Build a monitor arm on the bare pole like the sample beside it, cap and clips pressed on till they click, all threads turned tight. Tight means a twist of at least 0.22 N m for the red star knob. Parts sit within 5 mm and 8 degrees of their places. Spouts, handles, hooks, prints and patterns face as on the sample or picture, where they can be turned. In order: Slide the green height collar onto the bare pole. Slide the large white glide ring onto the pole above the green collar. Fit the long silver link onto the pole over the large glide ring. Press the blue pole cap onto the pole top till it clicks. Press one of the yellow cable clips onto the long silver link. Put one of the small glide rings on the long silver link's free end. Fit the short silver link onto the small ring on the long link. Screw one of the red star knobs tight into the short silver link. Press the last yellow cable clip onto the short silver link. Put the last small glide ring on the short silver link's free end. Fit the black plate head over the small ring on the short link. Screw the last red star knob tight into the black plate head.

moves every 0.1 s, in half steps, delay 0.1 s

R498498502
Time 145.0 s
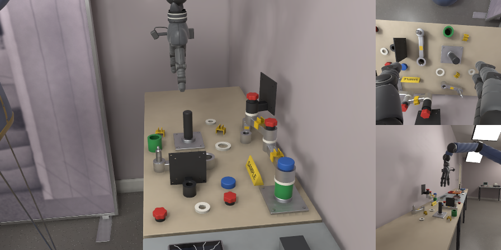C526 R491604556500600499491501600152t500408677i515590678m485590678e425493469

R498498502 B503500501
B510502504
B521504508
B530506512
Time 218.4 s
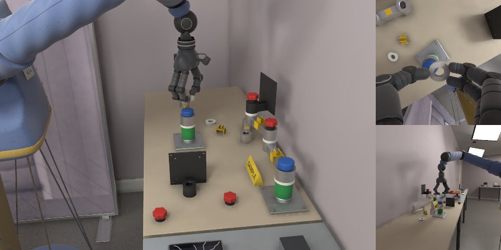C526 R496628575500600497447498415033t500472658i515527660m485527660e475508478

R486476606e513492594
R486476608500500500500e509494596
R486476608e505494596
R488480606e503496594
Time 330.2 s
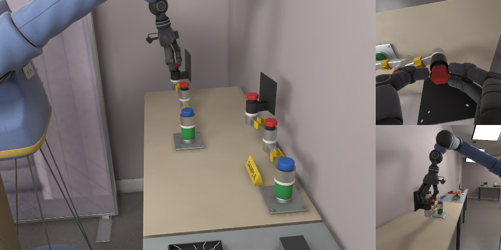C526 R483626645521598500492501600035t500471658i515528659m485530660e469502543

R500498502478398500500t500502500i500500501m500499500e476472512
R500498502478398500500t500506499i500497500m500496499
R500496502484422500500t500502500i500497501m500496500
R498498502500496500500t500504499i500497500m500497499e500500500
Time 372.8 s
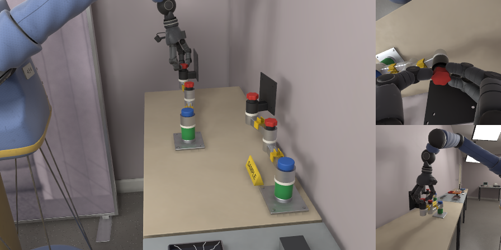C526 R490627646520597490533503594025t500479658i515523659m485530660e465502553

R498498498
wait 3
R498498500
hold
hold
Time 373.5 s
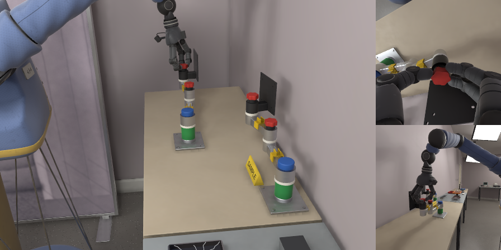C526 R490627646520597490533503594025t500478658i515523659m485530660e465502553

hold
R498498500
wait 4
R498496496t500509496i500493498m500489496
R498496492t500501500i500499500m500498500
Rt500499500i500501500m500501500
R500498494t500497500i500502500m500501500
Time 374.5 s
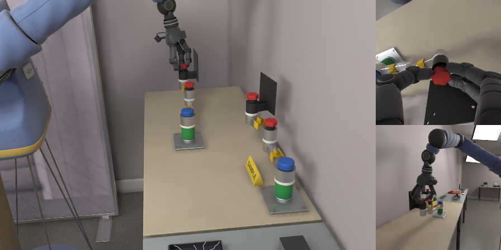C526 R490627646520597490533503594028t500478658i515525660m485532661e465502553

R506498496t500496499i500502499m500502499
R512498496500492500500t500492500i500504500m500503501
R510500496500460502500i500505500
R506498498500428502500i500505500e503484464
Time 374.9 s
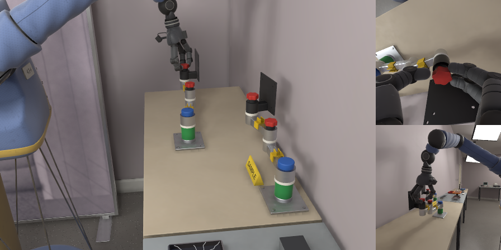C526 R492627646520598492522503598039t500471658i515529659m485535661e466501551

R502496498500410502500t500497501i500504501m500499499
R498496500500404502500t500505501m500496499e505480452
R500498500500404504500t500505500m500488498
R500498502500412504500e507488456
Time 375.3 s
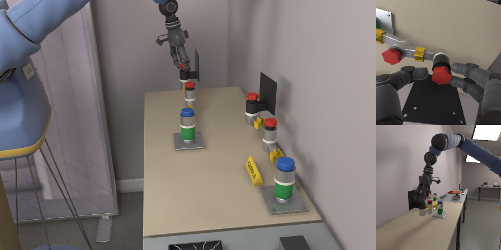C526 R493627646519598505456504590038t500472659i515533660m485532661e466496541

R498498502502444502500t500502500i500499500m500502500
Rt500501500
Rt500501500
Rt500498499i500498499m500496498
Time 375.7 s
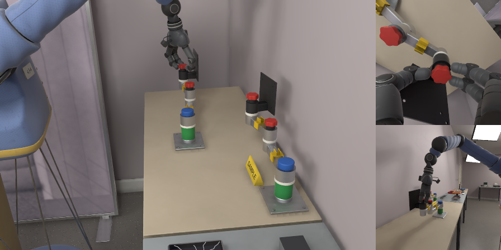C526 R493627646516598510435503576036t500474659i515532660m485534661e466495537

R498498502t500505496i500493497m500489496
Rt500501500i500497500m500499499
Ri500490501m500501500
Rt500501500i500498500m500495499
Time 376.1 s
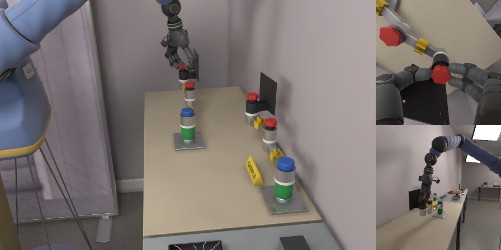C526 R493627646516598510435502576032t500475658i515528660m485532660e466495537

Rt500509495i500492496m500487496
Rt500516491i500488493m500482493
Rt500517490i500486493m500482492
R498498500500510500500t500518490i500486494m500481492
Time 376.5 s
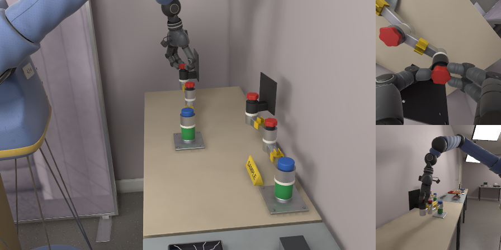C526 R493627646516598510435502576027t500477657i515525658m485529659e466495537

R498496500500528500500t500515493i500488496m500483494
R496496500500544498500t500513493i500490496m500484494
R496498500498548498500t500513493m500484495e498508528
R496498500498548498500t500512494m500485495
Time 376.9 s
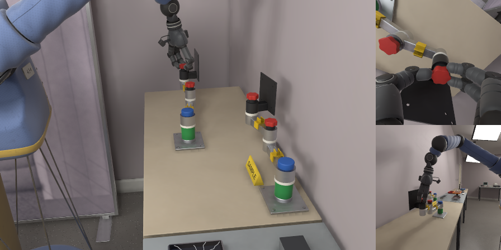C526 R493627646519598506457503590027t500477657i515524659m485529659e466497541

R496498500500548498500
R498498500500548498500t500515492i500489495m500483494
R498498498500548498500t500514492e498514530
R498498498500548498500
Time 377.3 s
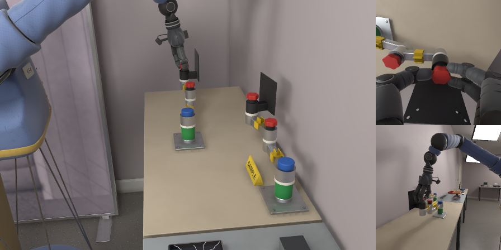C526 R492627646521598499491503600027t500478657i515525659m485529660e466499546

R496498498500550498500t500516491i500487494m500481492
R496498498498550500500t500517490i500486494m500480492
R496498498498548500500e500516530
R498498496500538498500
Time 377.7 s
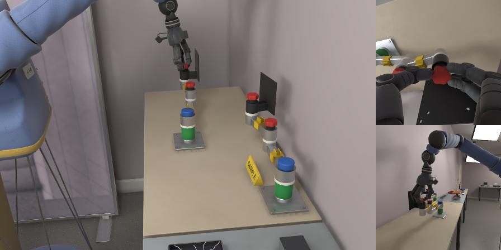C526 R492627646520598491525503597027t500478657i515524659m485529659e466502551

R498498496500520498500
hold
hold
R498498498500500500500
hold
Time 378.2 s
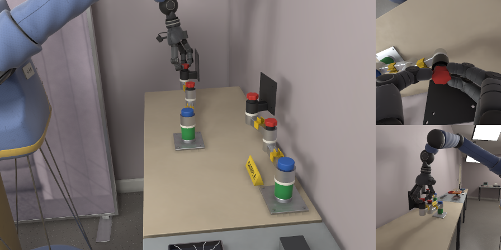C526 R492627646520597490533503594027t500478657i515524659m485529660e466502553

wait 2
R498498496t500511495i500491497m500487496
R498498494500502500500t500502499i500498499m500497499
Rt500499500i500501500m500501500
R500498494t500497500i500502500m500502500
R504500496t500496500i500503500m500502500
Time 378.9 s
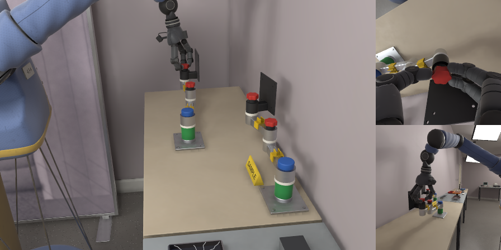C526 R492627646520597490534503594031t500476657i515527659m485532660e466502553

R510500498498494500500t500496500
R508500500498462502500i500502500m500501500
R504500500500428502500e503482464
R500498498502410504500i500501500m500499500
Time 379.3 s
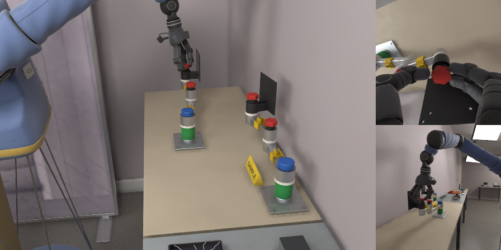C526 R494628646521598494509504600037t500473657i515530659m485534660e466501550

R498496498500408504500t500503501i500501501m500496500
R498496500500408504500i500501501m500488500e505484452
R500496502502414502500m500492500
R498496502502444502500t500501501m500502500
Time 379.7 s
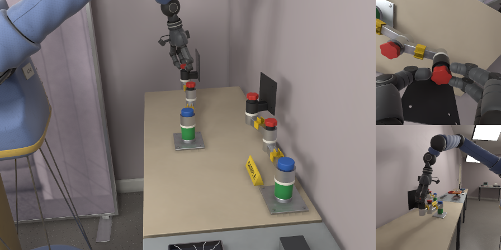C526 R494627646518598507447504585032t500475658i515531660m485529661e466496540

hold
R496498500500496500500
Rt500500499i500497499m500494498
R498498502t500508494i500490496m500486495
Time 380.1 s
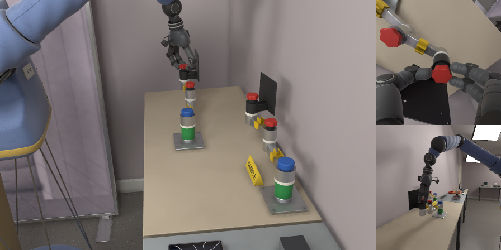C526 R494627646517598509439503579034t500475659i515531660m485532661e466496539

Rt500516490i500483493m500480492
Rt500517490i500483493m500480491
Rt500517491m500481492
R498496498500504500500
R498496498500520500500
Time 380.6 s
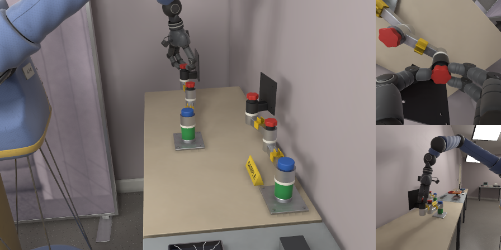C526 R494627646516598509439503579028t500477656i515527658m485528660e466496539

R498496500500536498500e500506518
R496498500500546498500
R496496500500548498500
R496498500500538498500
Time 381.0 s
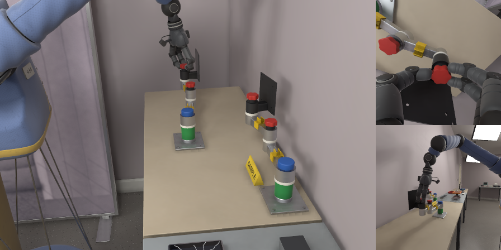C526 R494627646519598504460503592027t500478657i515527658m485528660e466498542

R498498500500526498500
R498496498500520498500e498504512
R498496498500518500500
R498498500500496500500
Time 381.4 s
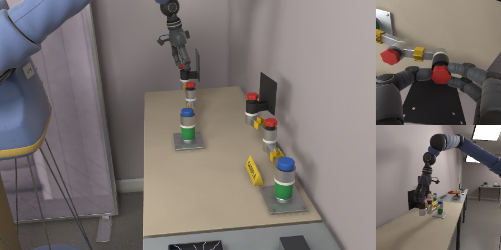C526 R494627646520598501475504597027t500478657i515526658m485528660e466498544

hold
hold
hold
hold
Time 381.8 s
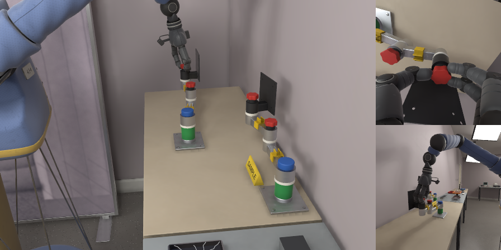C526 R494628646520598502473504596027t500478657i515526658m485528660e466498544

R488498500500498500500
R480498500500494500500
R476496500500492500500
R476498498500492500500
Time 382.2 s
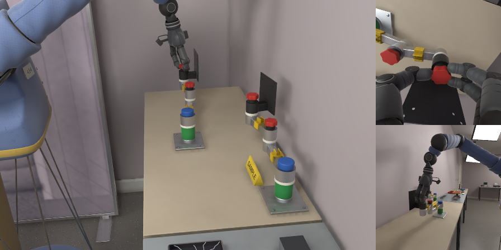C526 R491627646520598502470504595027t500478657i515526658m485528660e466498544

R476498498500492500500
R476498498500492500500
R474498498500492500500
R476498498500492500500
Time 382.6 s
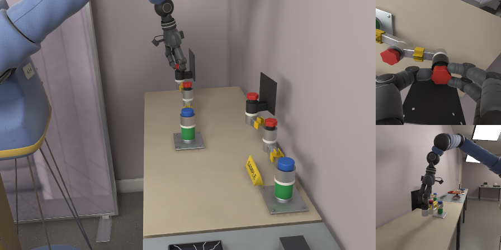C526 R487627645520598503464504593027t500478657i515526658m485528660e466497542

R476498498500492500500
R476498498500490500500
R476498498500490500500
R476498496500492500500
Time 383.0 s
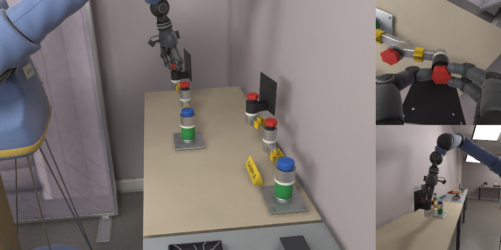C526 R483627645520598505458504591027t500478657i515526658m485528660e465496541

Rt500514493i500490497m500483493
Rt500511494i500492497m500485494
R496500502t500514493i500490496m500483493
Rt500516492i500488495m500482492
Rt500513493i500490496m500485494
Rt500504498i500497499m500495498
Rt500499500i500501500m500501500
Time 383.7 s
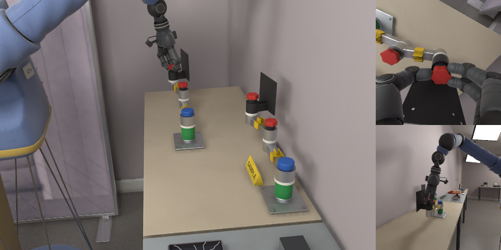C526 R481627644519598505456504590029t500476657i515527659m485529660e465496540

Rt500498500i500502500m500502500
Rt500497500i500503500m500503500
Rt500496501i500504500m500504500
Rt500492502i500506501m500504500
Rt500493501i500503501
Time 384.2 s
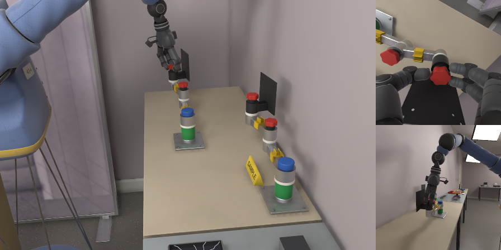C526 R481627644519598505456504590036t500473657i515530659m485532660e465496541

R498496502m500499500
R494484500t500498500
R490466500t500496501i500503502m500502502e488480492
R484442498t500493508i500507509m500507509e480468488
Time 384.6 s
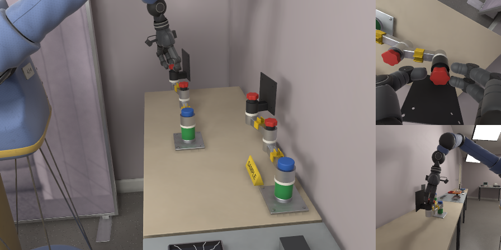C526 R480625644519598505456504590045t500466659i515533660m485533660e464494540

R476424498500500502500t500492509e476462484
R462416497496500512500i500505506m500505506e478466482
R454416497494500520500e480472486
R450424499494498522500t500498502e484478490
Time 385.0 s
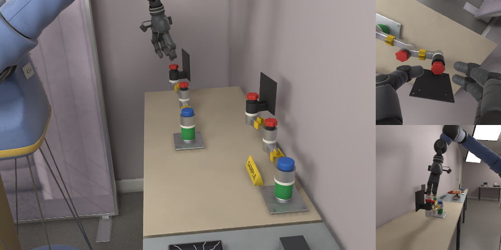C526 R475610643514599504456503590060t500458667i515540669m485541669e460487537

R452432499494498520500t500499500e486482494
R458452499494500516500t500500499e492490500
R468472502496500512500t500501499e496496502
R478496502
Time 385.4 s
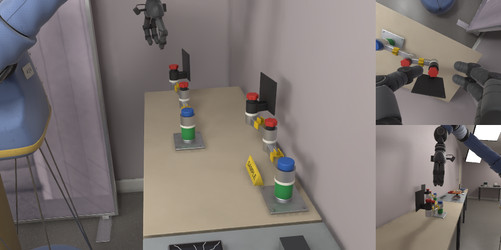C526 R465598643501600501456500590061t500458668i515540669m485541669e456482534

R488512502
R494514502
hold
hold
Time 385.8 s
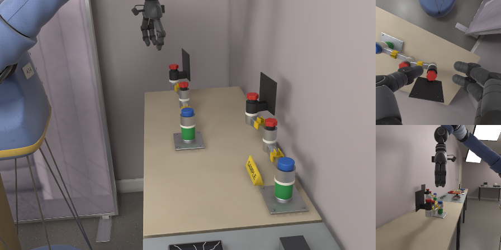C526 R464600643500600500455500590060t500458668i515540669m485541669e457483535

hold
hold
hold
hold
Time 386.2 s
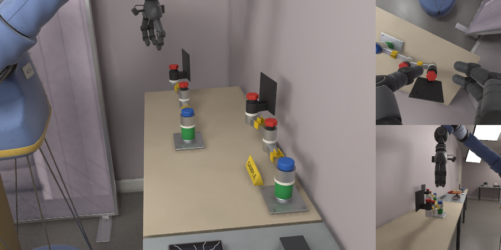C526 R464600643500600500455500590060t500458668i515540669m485541669e457483535

hold
hold
hold
